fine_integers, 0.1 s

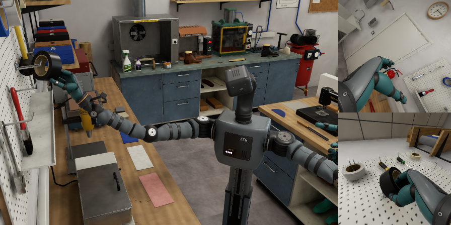R 470 -674 737, 80 -38 46, -60 -47 65, 14, tips 14 30 124, 21 60 125, 4 58 124, -13 66 121, -28 66 109. L 425 299 681, 34 -94 7, -94 -33 6, 96, tips 15 12 123, 21 -106 124, 4 -106 125, -13 -107 122, -28 -104 102. Camera 1285 204 1103, -82 -38 -43, -42 91 0
46979,-67372,73674,12287,2385,16606,1382,1375,3003,12369,2141,5950,12450,414,5821,12433,-1252,6588,12090,-2823,6578,10874,42461,29893,68081,14154,-9308,14557,9600,1504,1196,12310,2112,-10563,12424,395,-10617,12530,-1256,-10691,12154,-2815,-10436,10223

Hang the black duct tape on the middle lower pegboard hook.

47668,-67245,73851,12491,3072,15796,17,1527,6001,11165,2028,4624,11950,432,4991,12024,-1260,6328,12018,-2684,6523,10893,42451,29894,68085,14143,-9310,14568,9600,1503,1195,12310,2112,-10563,12424,395,-10617,12530,-1257,-10691,12154,-2815,-10436,10223
